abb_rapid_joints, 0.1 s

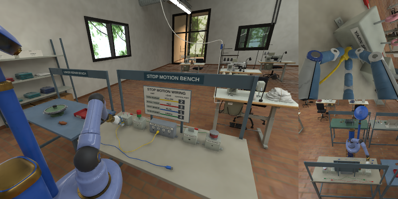R joints -30 54 7 89 77 -33 8, 677 284 912, 77 -5 -64, 25 -89 38, 14, tips 0 -18 145, 8 4 142, -16 10 145. Torso joints 580. Base. Camera -237 -474 1604, 84 40 -37, 42 -91 -5
MoveAbsJ [-30.4,54.2,6.6,88.9,77.1,-33.2,8.3], vmax, fine, tool0;
g_MoveTo 13.8;
Set_thumb [0.0,-17.7,144.8];
Set_index [7.5,3.8,142.2];
Set_middle [-15.7,10.0,145.1];
Set_torso [580.2];
Set_base [0.0,0.0,0.0];

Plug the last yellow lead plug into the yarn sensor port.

MoveAbsJ [-31.7,53.5,6.1,92.8,71.0,-35.0,15.2], vmax, fine, tool0;
g_MoveTo 13.4;
Set_thumb [0.0,-17.0,144.5];
Set_index [7.2,3.8,142.2];
Set_middle [-15.3,9.8,145.2];
Set_base [-0.1,0.0,0.0];
